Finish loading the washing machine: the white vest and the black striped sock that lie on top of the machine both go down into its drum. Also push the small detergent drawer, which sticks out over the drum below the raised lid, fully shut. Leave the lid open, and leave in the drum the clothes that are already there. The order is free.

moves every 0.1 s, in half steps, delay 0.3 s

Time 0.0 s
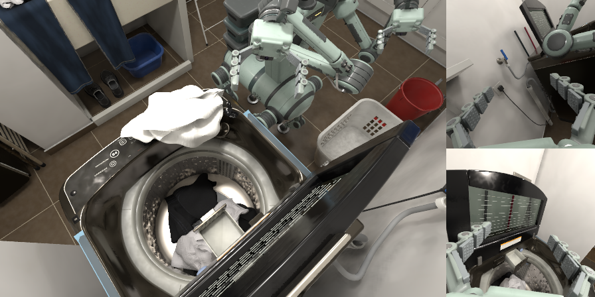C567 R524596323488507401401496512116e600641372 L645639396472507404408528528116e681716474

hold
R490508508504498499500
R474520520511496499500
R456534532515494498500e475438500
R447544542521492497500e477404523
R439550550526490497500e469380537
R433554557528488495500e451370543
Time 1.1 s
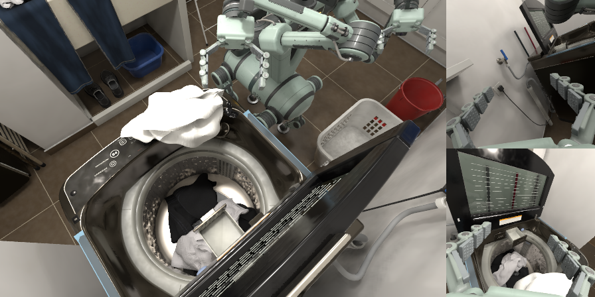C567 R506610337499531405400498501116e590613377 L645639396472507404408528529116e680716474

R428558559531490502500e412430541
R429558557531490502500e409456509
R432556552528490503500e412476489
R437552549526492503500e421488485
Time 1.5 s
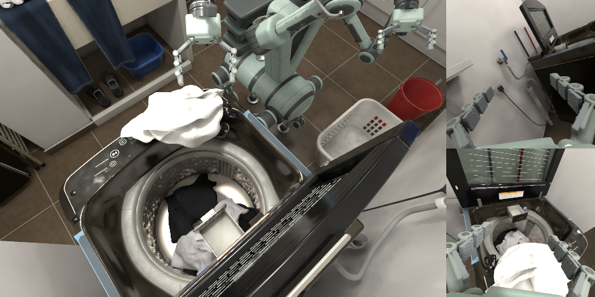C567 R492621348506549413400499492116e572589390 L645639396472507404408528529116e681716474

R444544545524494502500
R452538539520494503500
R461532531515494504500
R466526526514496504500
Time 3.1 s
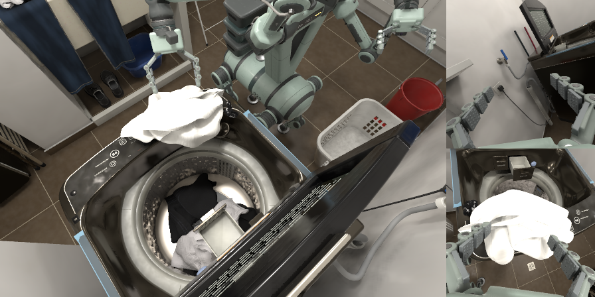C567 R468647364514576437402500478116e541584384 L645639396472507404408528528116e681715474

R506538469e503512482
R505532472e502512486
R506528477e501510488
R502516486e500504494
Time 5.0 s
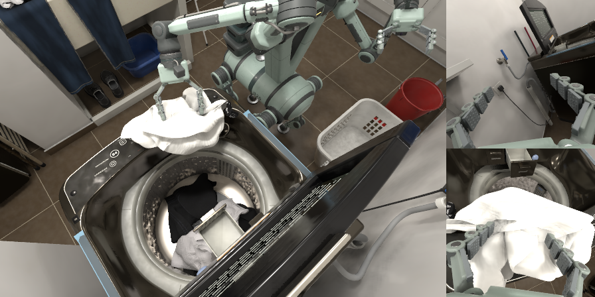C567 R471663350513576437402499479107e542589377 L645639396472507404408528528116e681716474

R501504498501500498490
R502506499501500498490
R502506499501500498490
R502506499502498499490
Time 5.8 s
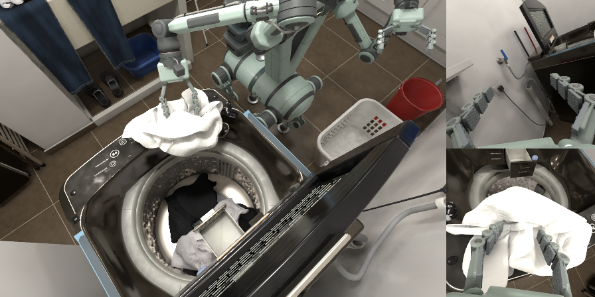C567 R470662351512577437402498479074e542589377 L645639396472507404408528528116e681716474

R502510499502498499490
R501510498503498497490
R501512496503500497490
R501512496501500498490
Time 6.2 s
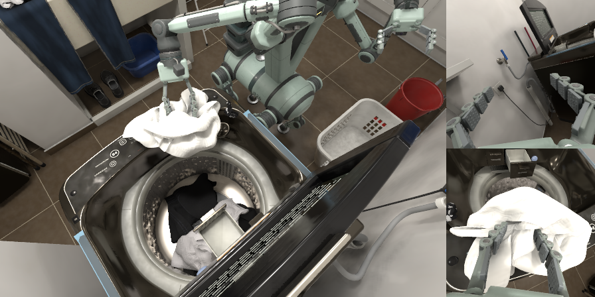C567 R470662351512576436402499479059e542589378 L645639396472507404408528528116e681716474

R501512496501500498490
R501512498502500499490
R501512498502500499490
R501512496502500499490
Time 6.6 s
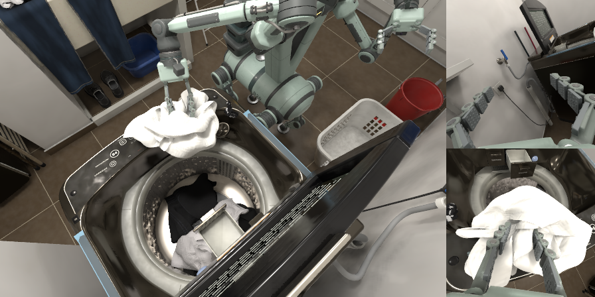C567 R471662351513576436402499479042e542589377 L645639396472507404408528528116e681716474

R499512498502498499490
R499512498502498499490
R499514498502500499490
R499514498502500499490
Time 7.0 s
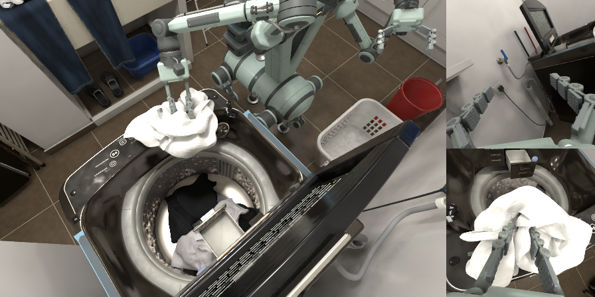C567 R471662351513576436402499479031e542589378 L645639396472507404408528528116e681716474

R499514498502500499490
R499514498502500501490
R501514498502500501491
R501514498502500499492
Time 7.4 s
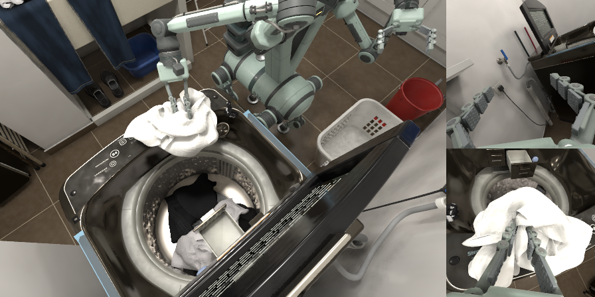C567 R471662351514576436402500479019e542589378 L645639396472507404408528528116e681716474

R499502498502500499492
R499484496502500499492
R501462496502500499493
R501442496502500501494
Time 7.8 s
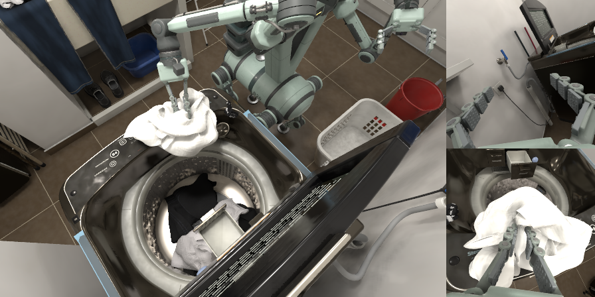C567 R471661351514576436402500479015e542589378 L645639396472507404408528528116e681716474

R500424492502500501494e520490518
R502414486502500501495e518488519
R501410482502498501495e514490516
R502414478502498501500e507492512
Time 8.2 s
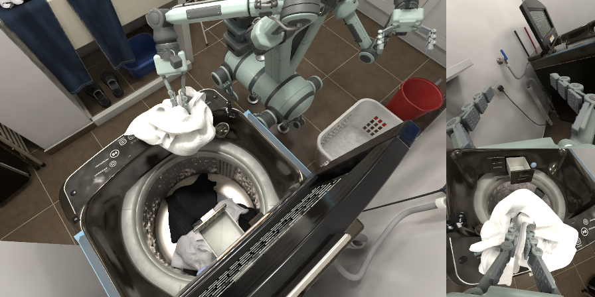C567 R471652350514577437402500479010e545588379 L644639396472507404408528528116e681715474

R503422472502498501500e504494509
R504430468502498501500
R504442468
R503452468502500501500
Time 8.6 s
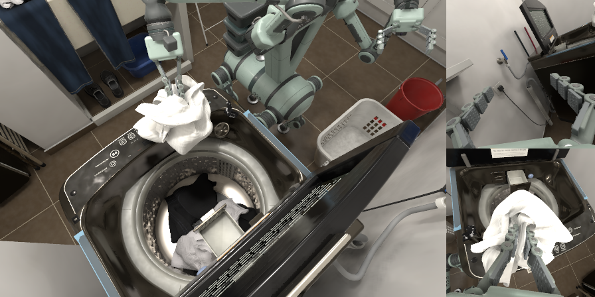C567 R471633345514578439402500478009e547586382 L644639396472507404408528528116e681715474

R502462469502498501500
R503470472502498501500
R503480480
hold
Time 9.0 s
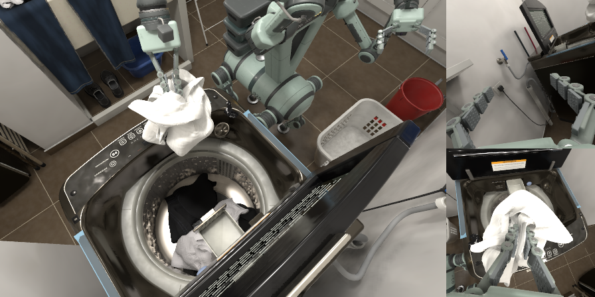C567 R472620338514580442403500477009e547586382 L645639396472507404408528528116e681715474

hold
R498500499
hold
R500500500
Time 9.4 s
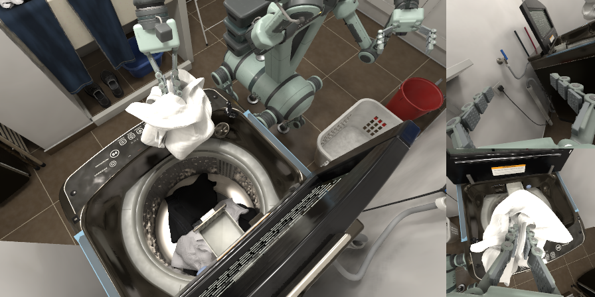C567 R472617335514580442403500476009e546586382 L645639396472507404408528529116e681715474

hold
hold
hold
hold
hold
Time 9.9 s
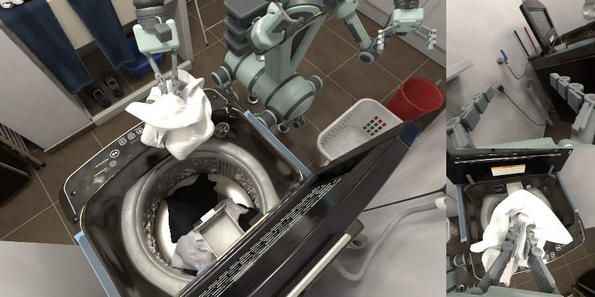C567 R472617335514580442403500476009e546586382 L645639396472507404408528529116e681715474

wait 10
R502504478504500501500
R502510453506500502500e497512481
R504520431508500502500e495518474
R506526423508500502500
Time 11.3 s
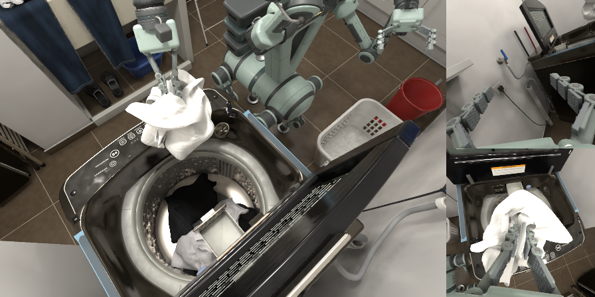C567 R472617334514580442403500477009e546586382 L645639396472507404408528528116e681715474

R506540417510498503500
R506556415510498503500
R504570422510496503500
R503580435508494502500e492540461
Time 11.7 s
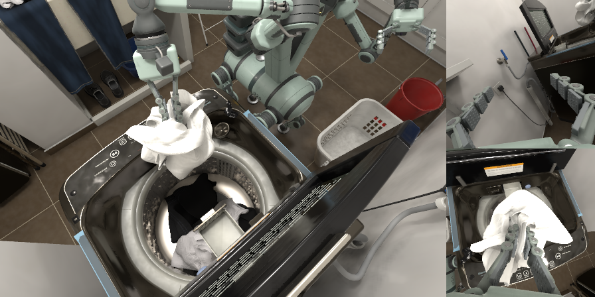C567 R473622319513585448403501476009e545590376 L645639396472507404408528528116e681716474

R503592451508492502500e496536468
R503600466506492502500
R501604480506490502500
R501604490503490503500
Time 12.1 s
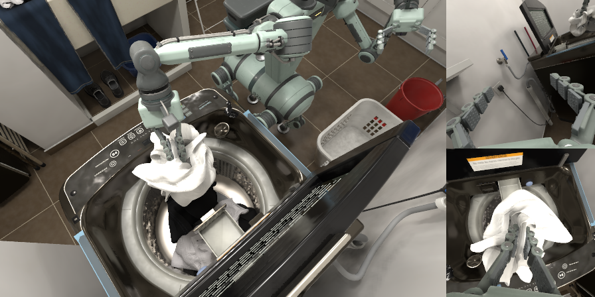C567 R474639303514589456404501472009e542600365 L645639396472507404408528529116e681715474

R501606496503490503500e504532478
R502604501504490501500
R502604499504490501500
R505606497504490501500
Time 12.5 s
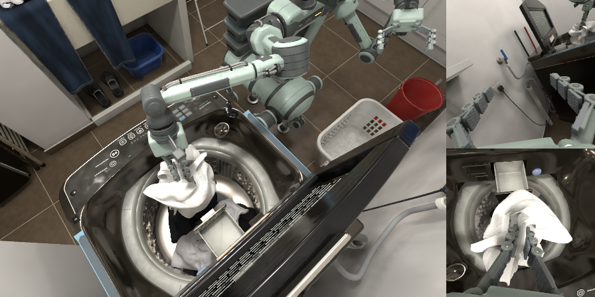C567 R475662298515590460406501466009e543609358 L644639396472507404408528528116e681715474

R507606496502492501500e497538479
R505604495502494501500e495536482
R508604494501494502500e495540480
R511604490501494502500e495544480
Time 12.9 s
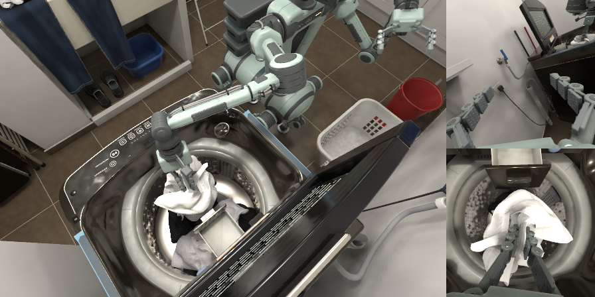C567 R476686298518591464409501459009e543617353 L645639396472507404408528529116e681715474

R509602490e493544481
R509600490502498501500e490546483
R511592490e490544485
R511584489500498500500e490538489
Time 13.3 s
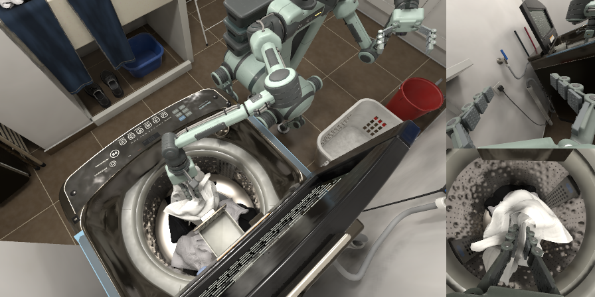C567 R478709296518592465410501456009e541626349 L645639396472507404408528529116e681715474

R511572490
R508562492
R508550494
R505538495
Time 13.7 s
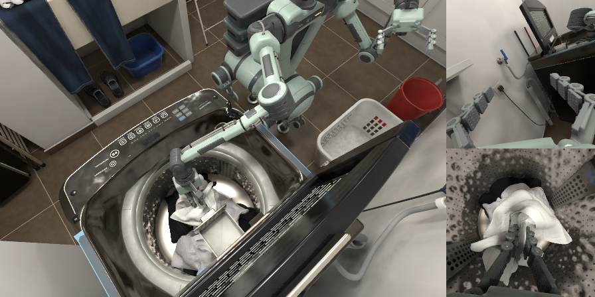C567 R480730293519592466411502455009e539635346 L645639396472507404408528529116e681715474

R503520497
R502506499500498500500
R500498500
hold
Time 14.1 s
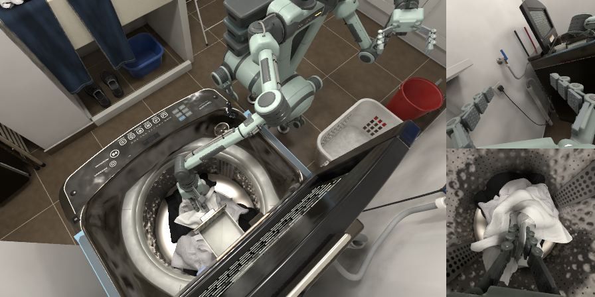C567 R481740292519592466411501455009e538642344 L645639396472507404408528529116e681715474

hold
hold
hold
hold
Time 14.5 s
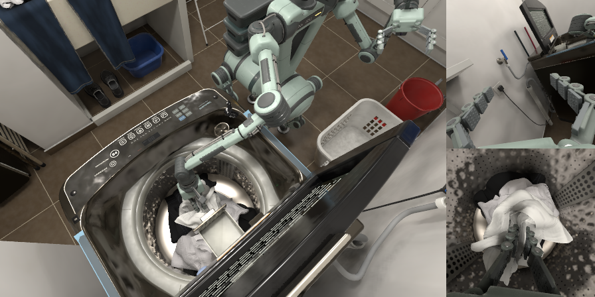C567 R481740292519592466411501454009e537643344 L645639396472507404408528528116e681715474

hold
R500500500500500500540
R500500500500500500540
R500500500500498500540
R500500500500498500540
R499500502500500500540
R500498500500500500540
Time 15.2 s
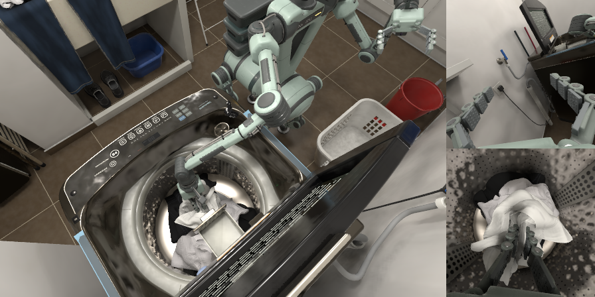C567 R481740292519592466411501454009e537643344 L645639396472507404408528529116e681715474

R500498500500500500540
R502500501500500500540
R502500501500500500540
R500500500500500500530
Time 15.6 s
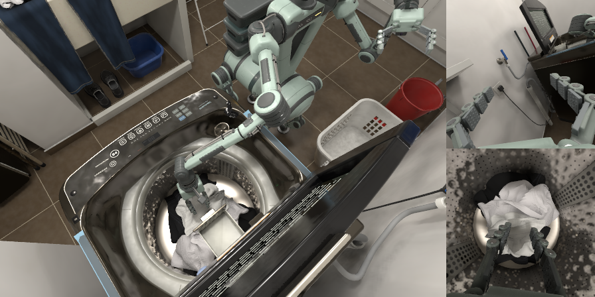C567 R481740292519592466411501454051e537643344 L645639396472507404408528528116e681715474

hold
hold
hold
hold
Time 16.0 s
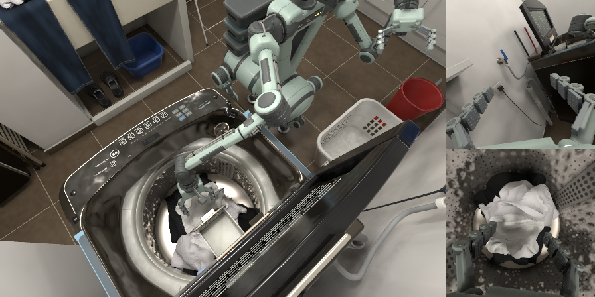C567 R481740292519592466411501454102e538643344 L645639396472507404408528528116e681716474

hold
hold
hold
hold
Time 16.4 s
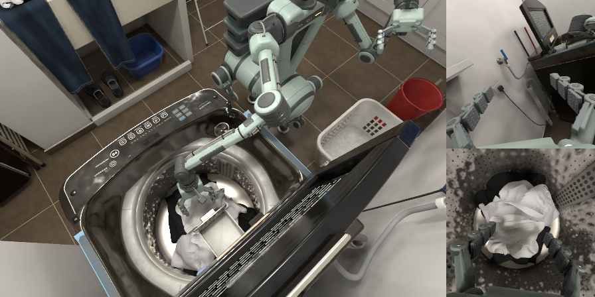C567 R481740292519592466411501454102e537643344 L645639396472507404408528529116e681716474

hold
hold
hold
hold
